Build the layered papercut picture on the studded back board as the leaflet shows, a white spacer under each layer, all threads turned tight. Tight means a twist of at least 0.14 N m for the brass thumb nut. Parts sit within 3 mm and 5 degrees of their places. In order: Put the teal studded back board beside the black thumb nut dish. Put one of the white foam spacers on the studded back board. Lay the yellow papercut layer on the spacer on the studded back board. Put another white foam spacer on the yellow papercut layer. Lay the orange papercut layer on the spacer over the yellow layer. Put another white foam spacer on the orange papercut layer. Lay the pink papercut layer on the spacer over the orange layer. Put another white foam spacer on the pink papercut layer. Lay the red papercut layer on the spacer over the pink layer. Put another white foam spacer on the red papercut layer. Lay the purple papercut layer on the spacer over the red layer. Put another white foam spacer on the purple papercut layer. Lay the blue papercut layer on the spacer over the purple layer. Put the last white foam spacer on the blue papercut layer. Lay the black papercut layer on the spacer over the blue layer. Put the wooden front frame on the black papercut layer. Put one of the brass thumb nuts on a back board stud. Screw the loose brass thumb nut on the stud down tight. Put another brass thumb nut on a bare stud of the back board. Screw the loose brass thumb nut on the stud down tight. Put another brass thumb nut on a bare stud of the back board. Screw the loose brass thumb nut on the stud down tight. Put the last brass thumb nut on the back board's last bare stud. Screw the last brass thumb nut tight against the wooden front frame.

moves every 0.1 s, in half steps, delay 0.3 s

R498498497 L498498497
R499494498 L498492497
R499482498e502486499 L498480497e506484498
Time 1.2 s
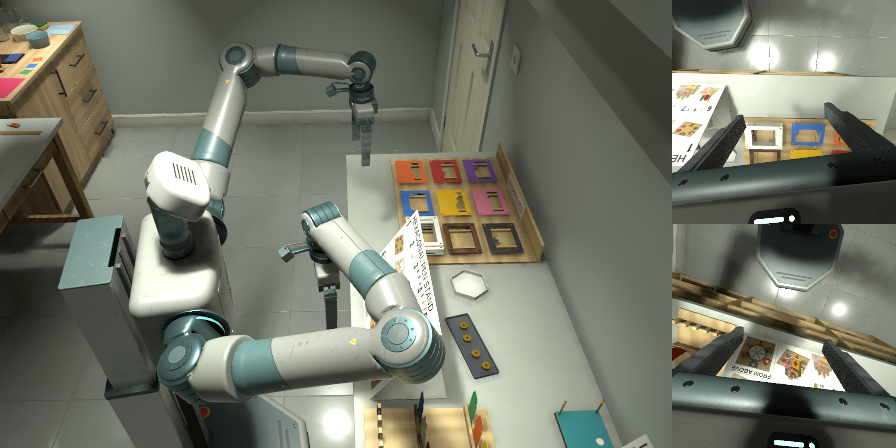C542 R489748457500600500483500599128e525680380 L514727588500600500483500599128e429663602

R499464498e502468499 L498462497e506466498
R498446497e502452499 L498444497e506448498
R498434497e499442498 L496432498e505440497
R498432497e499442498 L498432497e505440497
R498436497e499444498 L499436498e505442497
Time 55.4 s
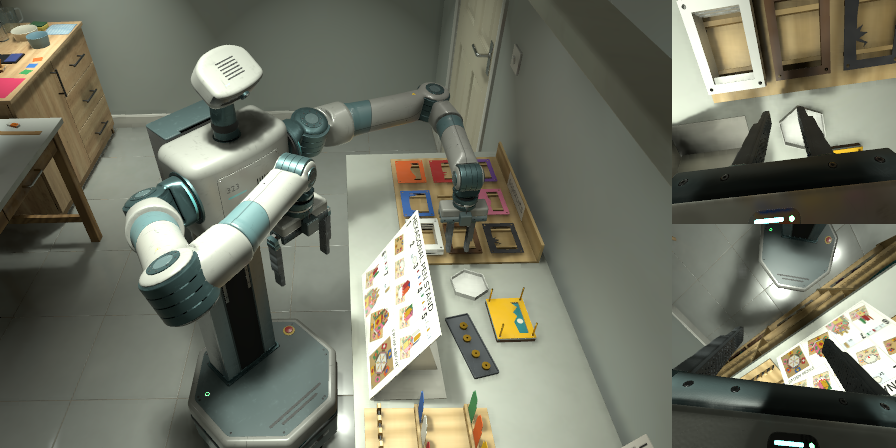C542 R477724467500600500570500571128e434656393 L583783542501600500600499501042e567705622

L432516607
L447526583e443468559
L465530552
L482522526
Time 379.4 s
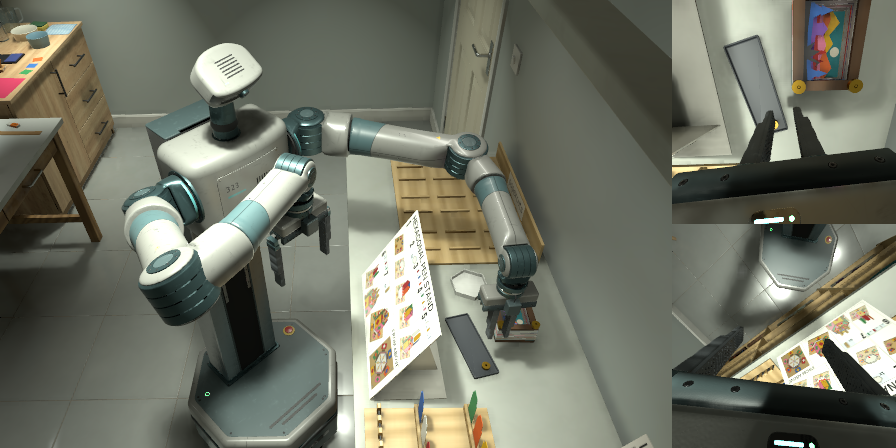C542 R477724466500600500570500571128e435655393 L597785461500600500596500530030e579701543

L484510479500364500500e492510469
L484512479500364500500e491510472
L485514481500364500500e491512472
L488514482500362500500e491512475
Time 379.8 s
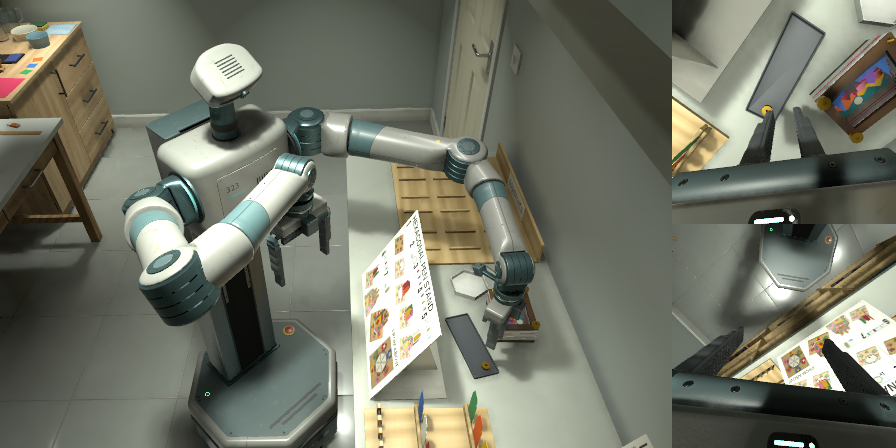C542 R476724466500600500570500571128e435655393 L595787457500600500547500588030e578701539

L489514483500362500500e491512475
L488512486500364500500
L490514488499368498500
L490516488499378498500
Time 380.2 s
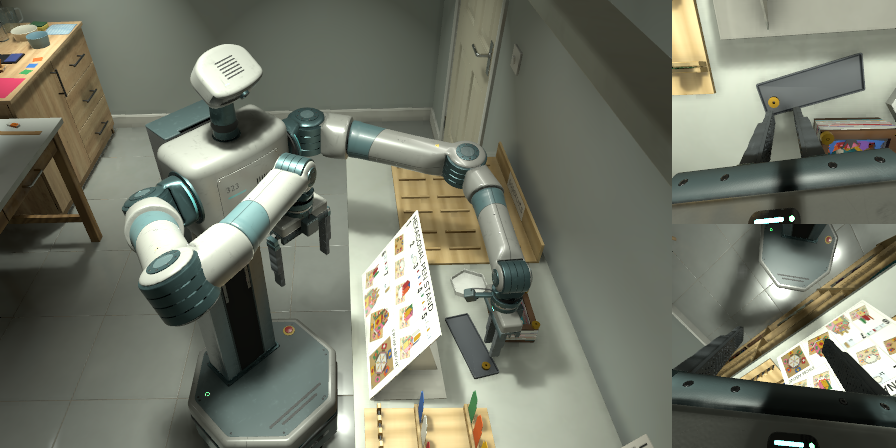C542 R477724466500600500570500571128e434655393 L593790454500600500470500595030e577703536

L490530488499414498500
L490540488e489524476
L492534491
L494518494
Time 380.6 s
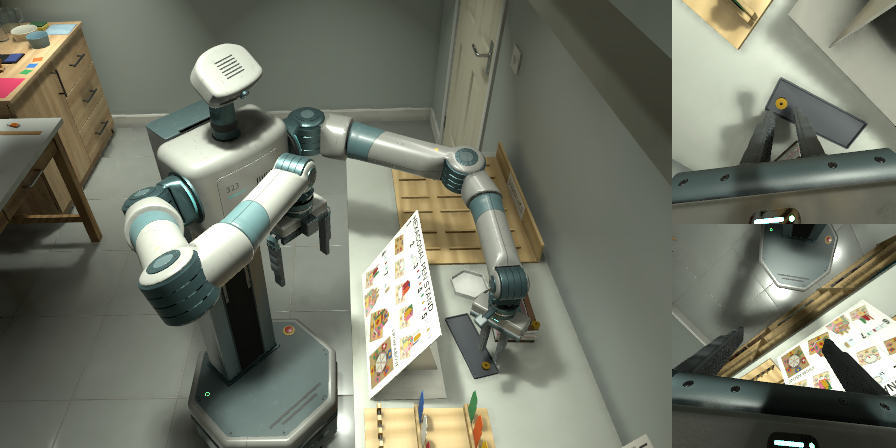C542 R476724466500600500570500571128e435655393 L592792452500600500419500558030e577705534

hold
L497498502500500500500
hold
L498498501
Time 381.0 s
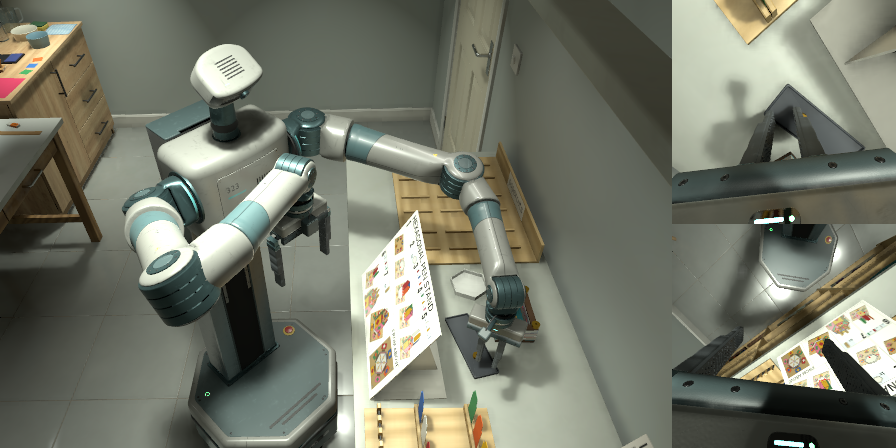C542 R476724466500600500570500571128e434655393 L591798450500600500412500548030e575707532

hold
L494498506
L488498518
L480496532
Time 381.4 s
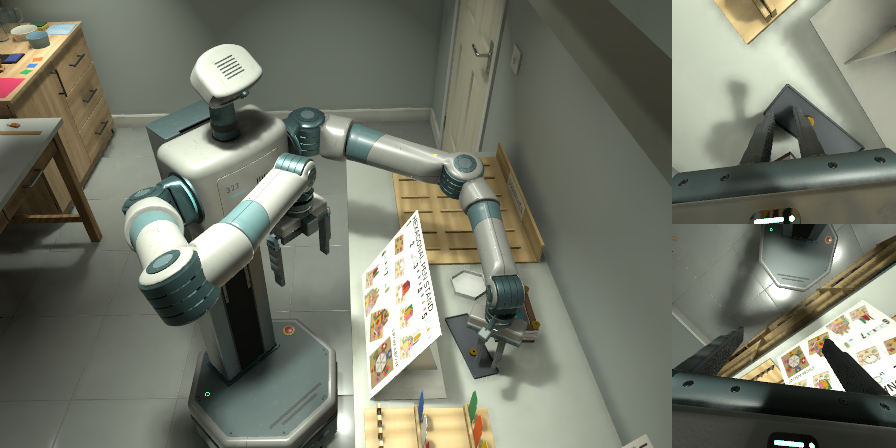C542 R476724466500600500570500571128e434655393 L591798451500600500412500548030e575708532

L472498545
L468498550
L469498544
L478498531
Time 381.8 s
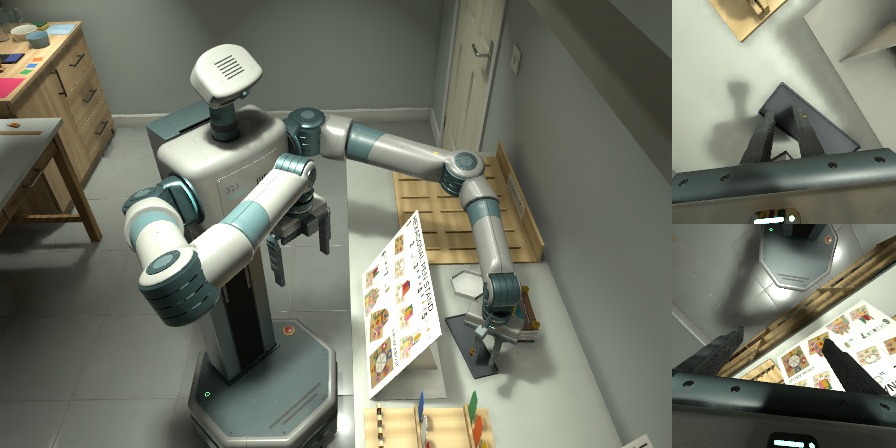C542 R476724466500600500570500571128e434655393 L589798454500600500412500548030e576707534

hold
L493498507
hold
hold
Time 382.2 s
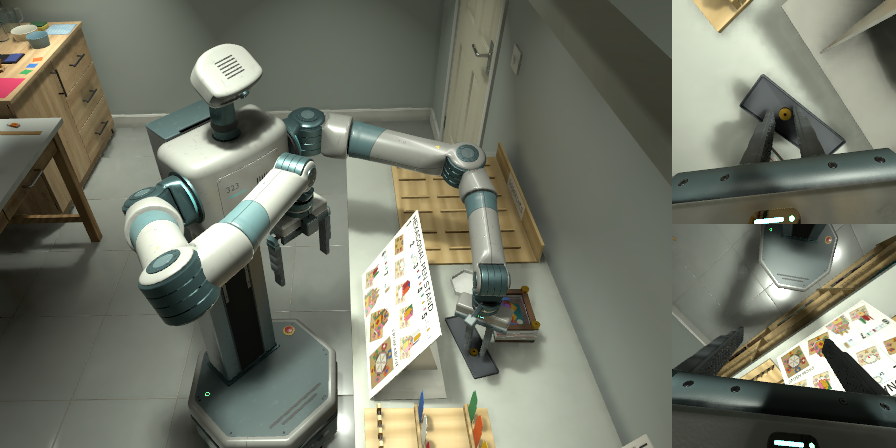C542 R476724467500600500570500571128e434655393 L584798460500600500412500548030e579707542

hold
hold
hold
L500498500
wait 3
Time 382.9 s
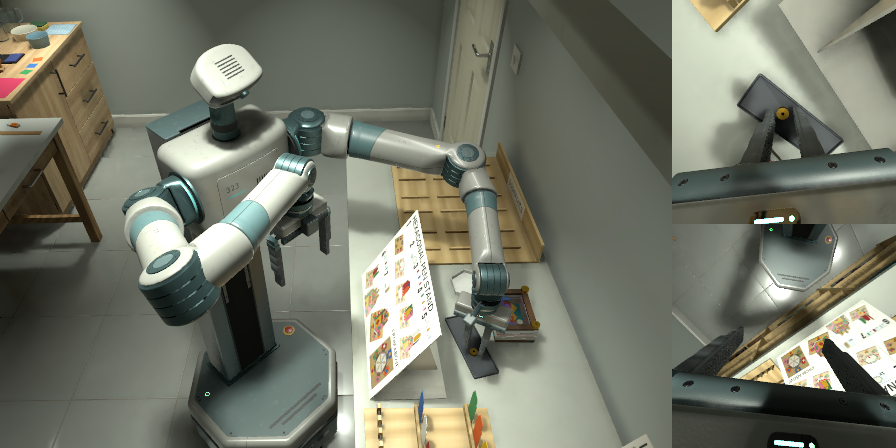C542 R476724466500600500570500571128e434655393 L584798461500600500412500548030e579707543

L498506501
L501514502
L501522502
L499522503e496510491
L498514501
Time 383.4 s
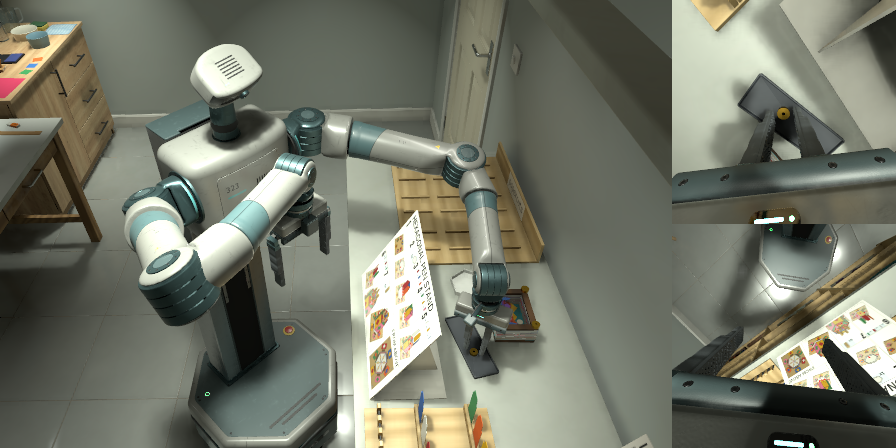C542 R476724466500600500570500571128e434655393 L585798461500600500412500548030e579707542

hold
hold
hold
L498498501500500500487
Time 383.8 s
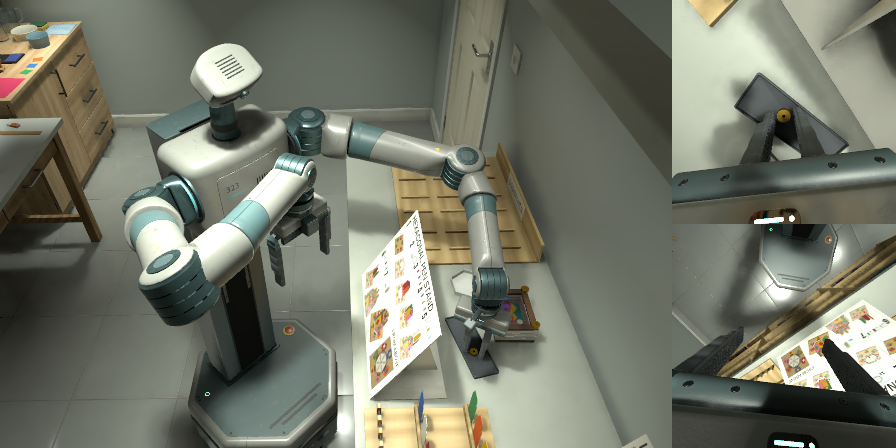C542 R476724466500600500570500571128e435655393 L585802461500600500412500548030e578708542

hold
hold
hold
L496490501
L496474501500500500495
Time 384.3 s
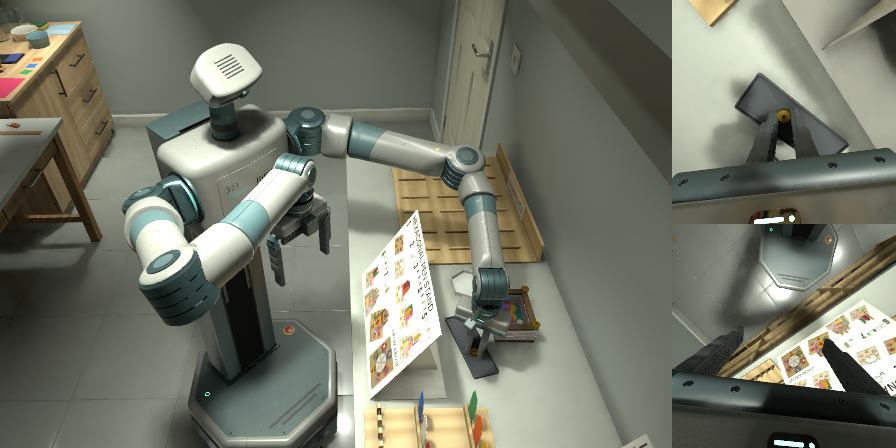C542 R477724466500600500570500571128e435655393 L585802461500600500412500548021e578708542

L497460499
L498454501
L498462501
L498474501
hold
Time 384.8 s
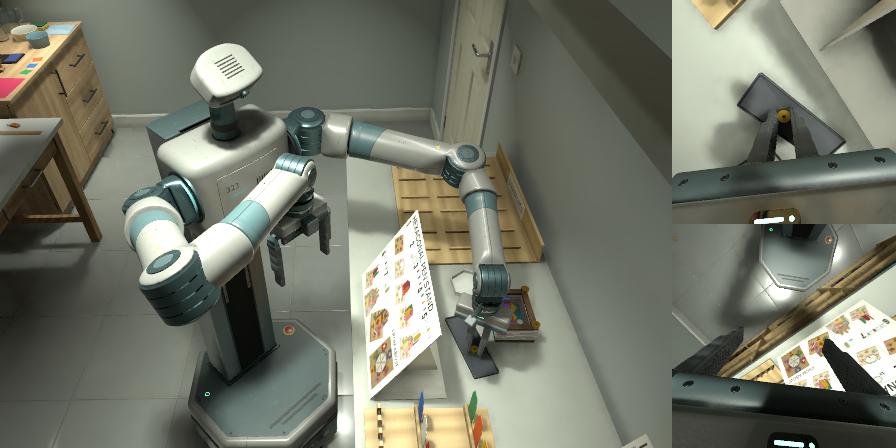C542 R477724466500600500570500571128e435655393 L585798461500600500412500548021e579707542

hold
hold
L503482515500496500500
L509466532500492500500
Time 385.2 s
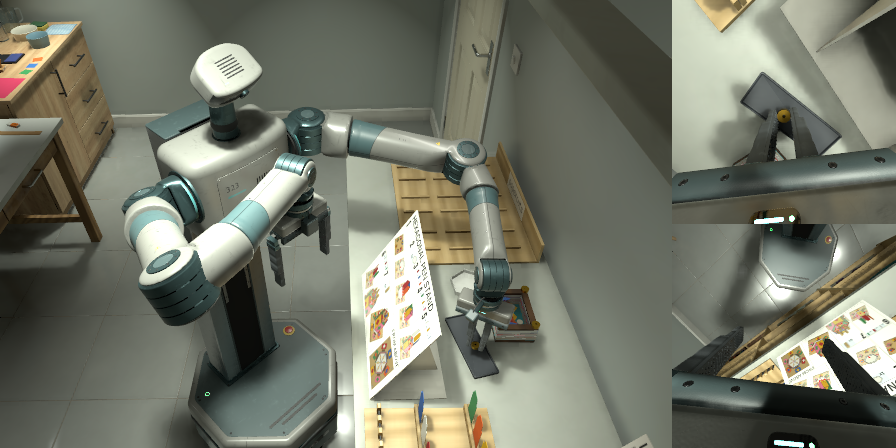C542 R476724466500600500570500571128e435655393 L585794461500600500412500548021e579705543

L522444560500488500500
L530434583500484500500e516464578
L540440605500478500500e515464603
L543456620500470500500e511472608
L546474628501466502500e505484614
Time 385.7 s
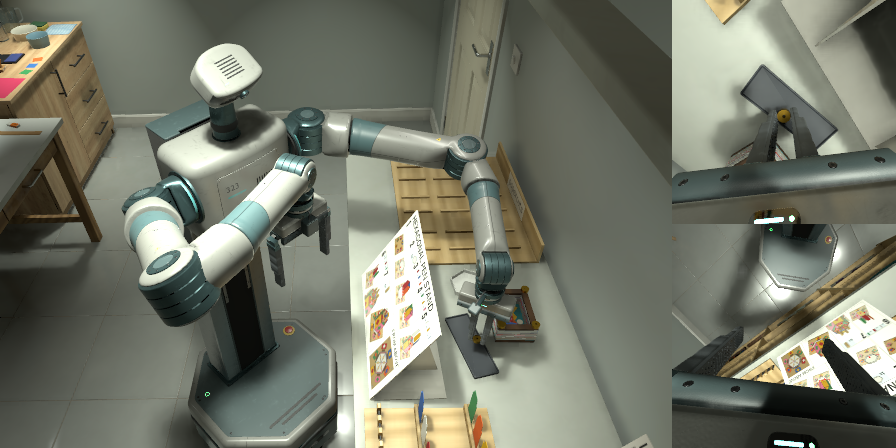C542 R476724466500600500570500571128e435655393 L587789467500600500410500544021e581701552

L548486631501466502500e500492613
L547496627501468502500e495496609
L546500621502472499500
L536504598502476499500
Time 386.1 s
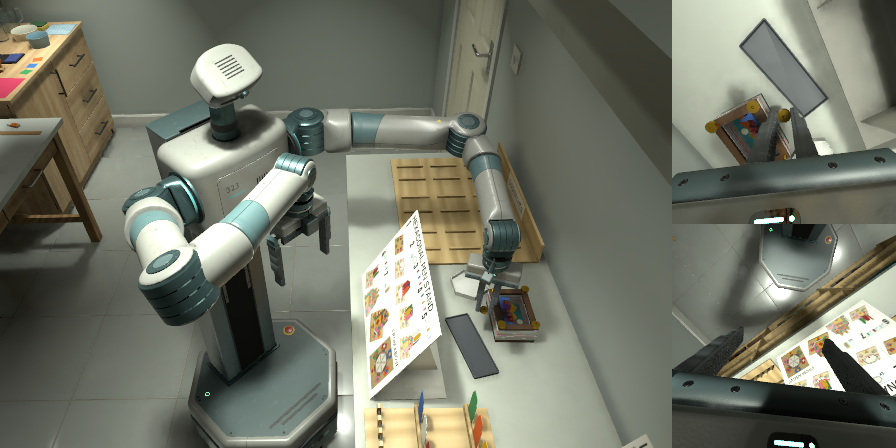C542 R477723467500600500570500571128e434655393 L595782486500600500404500529021e582697571

L526508576502482499500
L514508543
L506504520
hold
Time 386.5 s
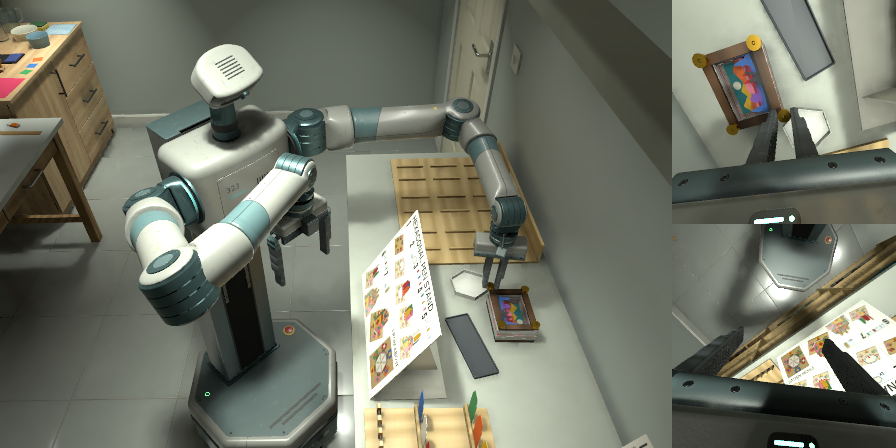C542 R477724467500600500570500571128e434655393 L602782504500600500401500515021e581697584

hold
hold
hold
hold
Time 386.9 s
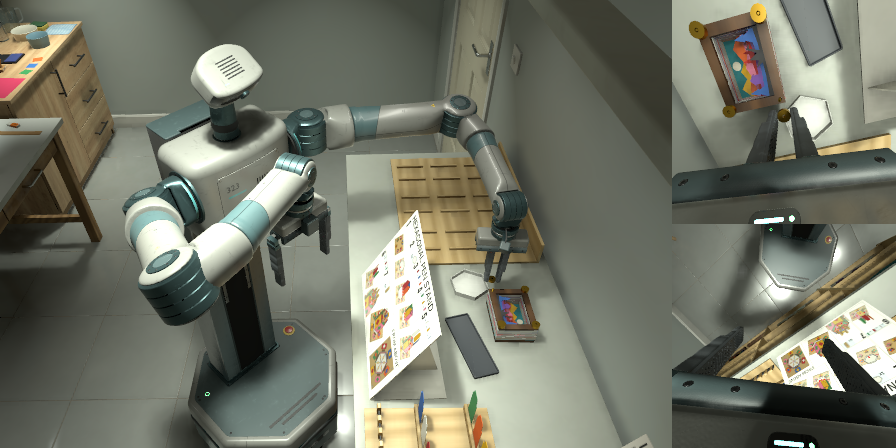C542 R477724466500600500570500571128e434655393 L604784509500600500401500510021e580697589

hold
L497496495
L498498489
L498498487
L497498485
L497498485
